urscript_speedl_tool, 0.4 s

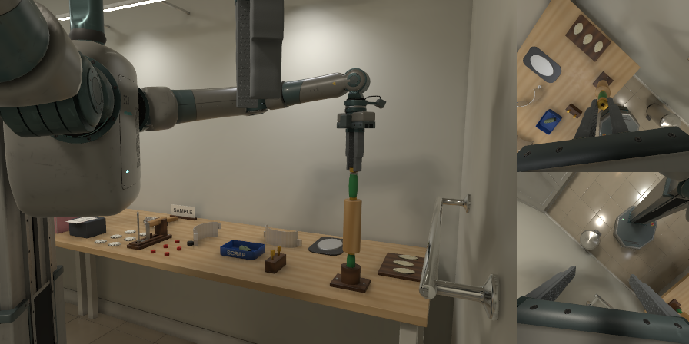R -4 -37 375, 0 100 0, -14 0 99, 128. L 294 114 1139, 0 100 0, 38 0 -92, 23. Base. Camera 491, 0 11 99, 100 0 0

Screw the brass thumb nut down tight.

speedl(in_tool([0.000, 0.000, 0.000, 0.00, 0.00, 0.00]), a=5) # right
rq_move(0) # right
speedl(in_tool([0.000, 0.001, 0.000, -0.02, 0.00, 2.11]), a=5) # left
rq_move(254) # left
set_base([0.000, 0.000, 0.000])
